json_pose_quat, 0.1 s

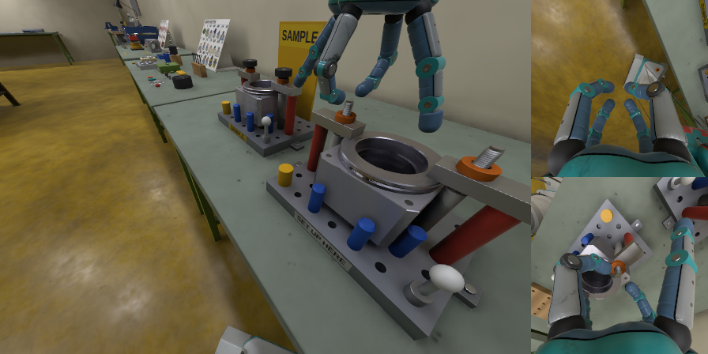R 395 -1 965, 0 0 -100, 80 -60 0, 31, tips 0 -23 111, 86 0 117, 0 22 111, -82 0 118. L 314 444 1109, 0 0 -100, 88 -47 0, 24, tips 0 19 123, 19 0 123, 0 -19 123, -19 0 124. Base. Camera 157 26 1035, 71 23 -66, 31 -95 0
{"right": {"position": [0.395, -0.001, 0.965], "rotation": [0.001, -0.894, -0.448, -0.001], "gripper": 0.031, "thumb": [0.000, -0.023, 0.111], "index": [0.086, 0.000, 0.117], "middle": [0.000, 0.022, 0.111], "ring": [-0.082, 0.000, 0.118]}, "left": {"position": [0.314, 0.444, 1.109], "rotation": [0.001, 0.857, 0.516, 0.002], "gripper": 0.024, "thumb": [0.000, 0.019, 0.123], "index": [0.019, 0.000, 0.123], "middle": [0.000, -0.019, 0.123], "ring": [-0.019, 0.000, 0.124]}, "base": [0.000, 0.000, 0.000]}

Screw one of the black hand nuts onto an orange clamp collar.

{"right": {"position": [0.394, -0.001, 0.980], "gripper": 0.032, "index": [0.095, 0.000, 0.110], "middle": [0.000, 0.023, 0.111], "ring": [-0.094, 0.000, 0.111]}, "left": {"position": [0.313, 0.444, 1.110], "gripper": 0.025, "ring": [-0.019, 0.000, 0.123]}}
